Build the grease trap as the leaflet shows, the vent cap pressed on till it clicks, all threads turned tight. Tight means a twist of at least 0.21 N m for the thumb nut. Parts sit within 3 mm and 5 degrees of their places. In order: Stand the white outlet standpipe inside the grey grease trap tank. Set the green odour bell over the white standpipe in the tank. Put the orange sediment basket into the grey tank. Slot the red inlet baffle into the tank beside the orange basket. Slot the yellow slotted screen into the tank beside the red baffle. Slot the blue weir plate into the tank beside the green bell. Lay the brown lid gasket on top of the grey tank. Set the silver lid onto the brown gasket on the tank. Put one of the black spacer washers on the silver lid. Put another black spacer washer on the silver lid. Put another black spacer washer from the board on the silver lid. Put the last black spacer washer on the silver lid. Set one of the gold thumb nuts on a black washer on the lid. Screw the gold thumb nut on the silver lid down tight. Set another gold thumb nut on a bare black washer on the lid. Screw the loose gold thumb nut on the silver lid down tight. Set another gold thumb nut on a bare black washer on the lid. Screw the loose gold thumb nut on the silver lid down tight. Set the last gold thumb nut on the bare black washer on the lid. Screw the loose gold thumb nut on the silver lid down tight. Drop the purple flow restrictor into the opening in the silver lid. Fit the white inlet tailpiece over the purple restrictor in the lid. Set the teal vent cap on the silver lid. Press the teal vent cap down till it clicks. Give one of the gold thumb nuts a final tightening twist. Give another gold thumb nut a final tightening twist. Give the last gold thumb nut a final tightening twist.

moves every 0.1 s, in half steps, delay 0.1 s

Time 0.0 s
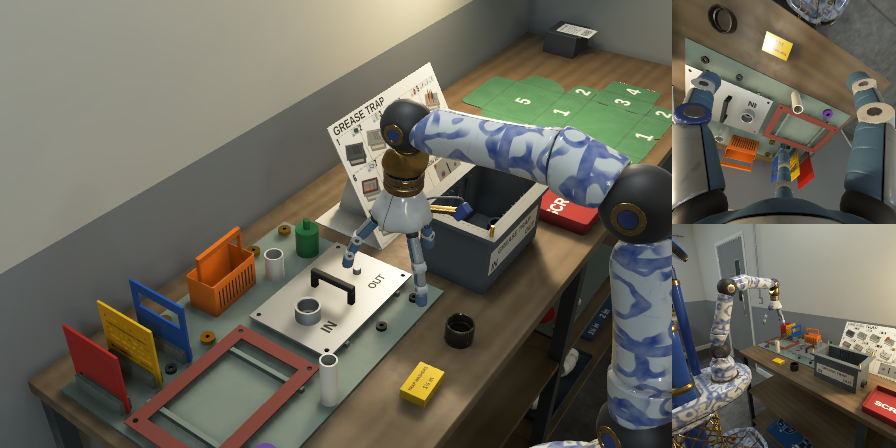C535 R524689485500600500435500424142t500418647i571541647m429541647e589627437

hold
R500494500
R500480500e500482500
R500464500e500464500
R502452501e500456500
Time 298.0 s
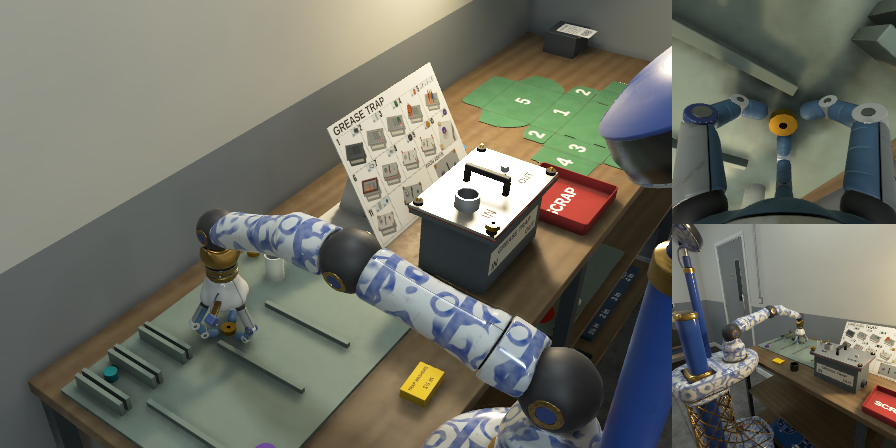C535 R446760522500600500421500561040t500472633i524514633m476514633e504674470

hold
Rt500502500i498499500m502499500
Rt500508500i493496500m507496500
R500498500t500510500i496497500m509495500
Rt500504500i496497500m504498500
Rt500502500i496498500m504498500
Rt500500498i494497497m505497497
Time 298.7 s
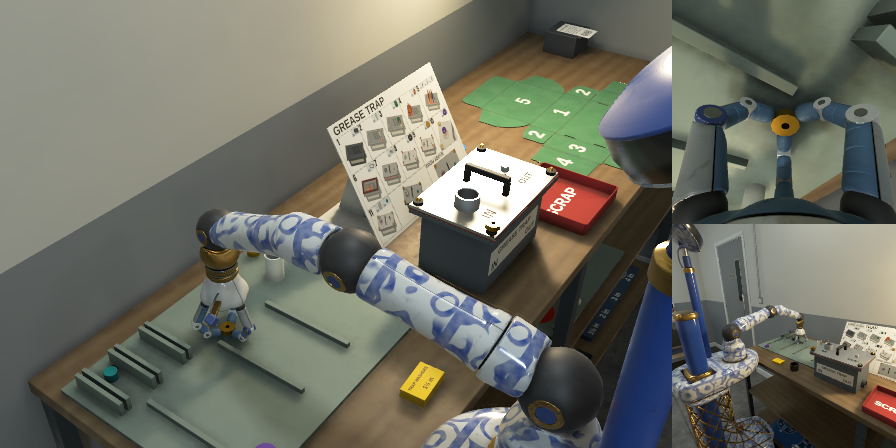C535 R446760522500600500421500561026t500480633i520511633m482511633e504674470

Rt500505496i490494493m510494493
Rt500508494i487493490m513492490
Ri488494492m512494492
Rt500507496
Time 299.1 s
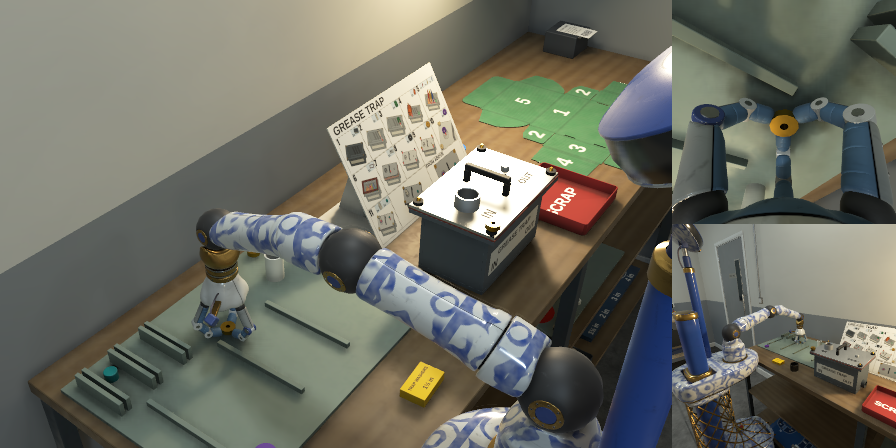C535 R446760522500600500421500561023t500480631i518509631m484508631e504674470

hold
Rt500506497
hold
hold
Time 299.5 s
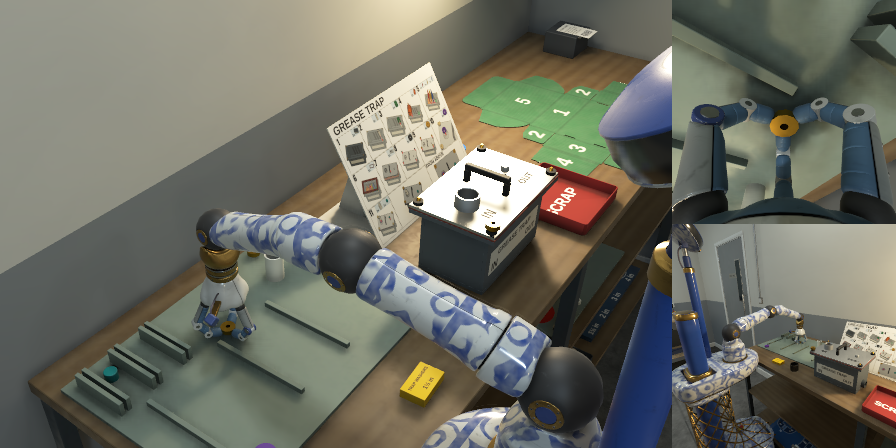C535 R446760522500600500421500561023t500480631i518509631m484508631e504674470

hold
Ri489494494m510495494
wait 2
R502478499t500505497i490495494
R506454501499498498500m509496495
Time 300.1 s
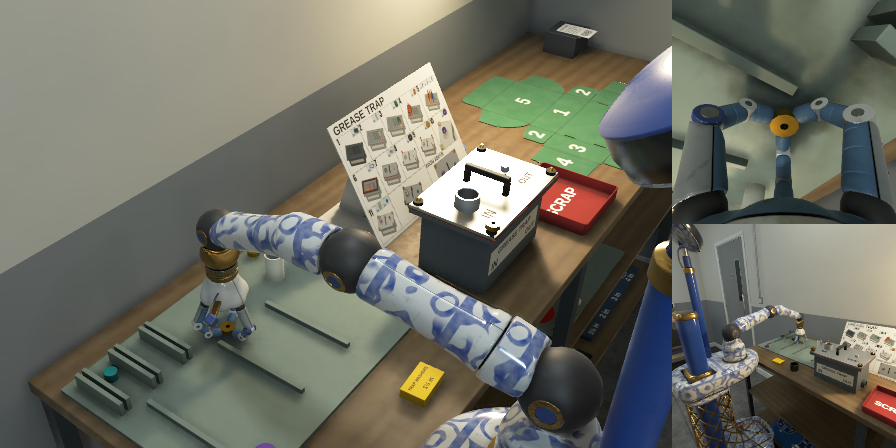C535 R446760522500600500421500561023t500480631i518509632m484508631e504674470

R515428507500494500500t500504498i491495495m508497496
R524414513500488500500
R529404517500486500500t500505497i491495494m509496495
R529402517499486498500t500506497i489495493m510495494
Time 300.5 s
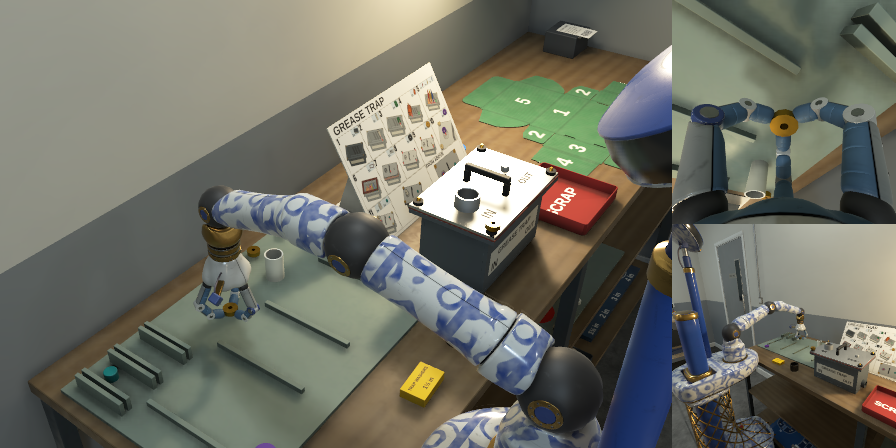C535 R449746524499600500418499557023t500480631i518509632m484509631e507665470

R530400518499486498500t500507496i488494492m511495493
R531398517500486500500i489494493
R537402521500484500500
R543410524499480498500
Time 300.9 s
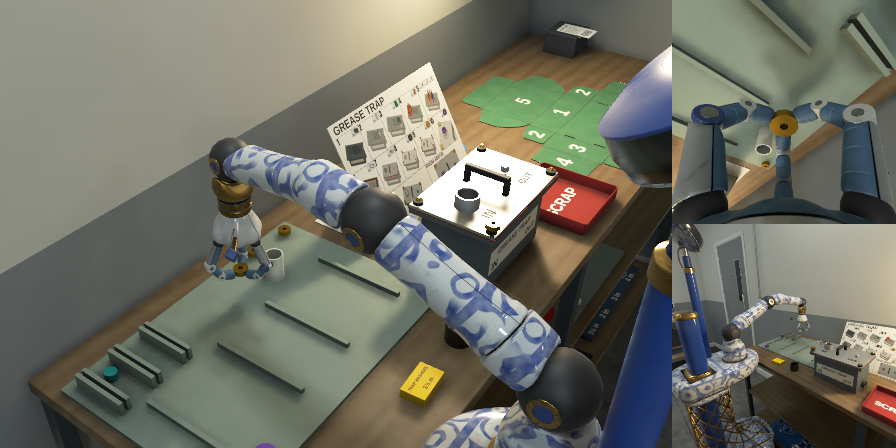C535 R455725528499600500412499548023t500480631i518509631m484508631e513655470

R556430532499472498500
R568456538502466499500
R574474543502464499500
R576490542499464498500
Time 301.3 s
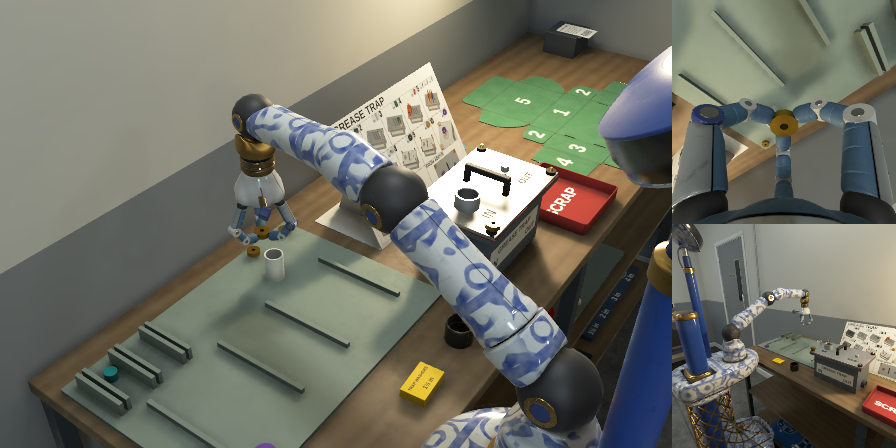C535 R467710534500600500405500530023t500480631i518509631m484508631e520648473

R574498543499466498500
R575500545500464500500
R576500542500464500500
R575500541502464499500
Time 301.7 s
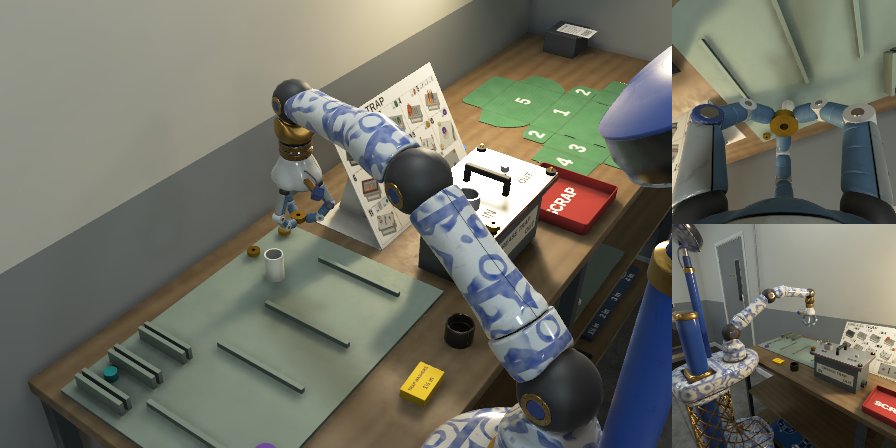C535 R483709544500600499400500503023t500480631i518509631m484508631e529643477

R574498543502464499500
R574498543500464500500
R574500543499464498500
R576500542500464497500
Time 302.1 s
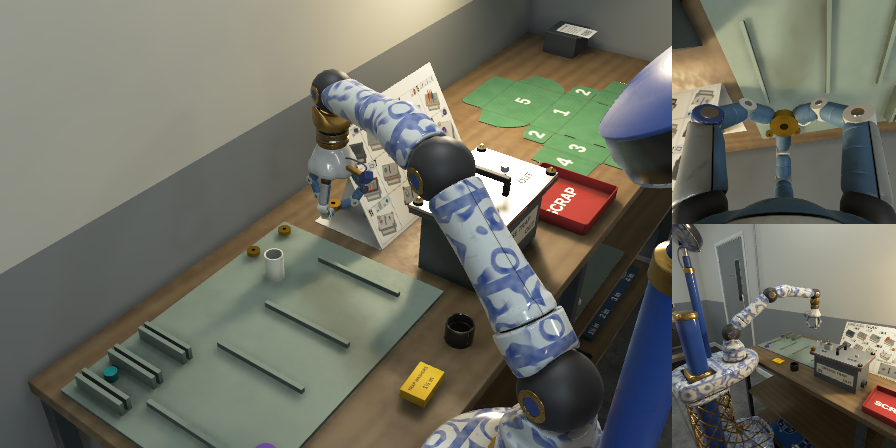C535 R499708553500600499403500476023t500480631i518509631m484508631e537642481

R576498542502464499500
R573498542500466500500
R565500537500468500500
R555500533500472500500
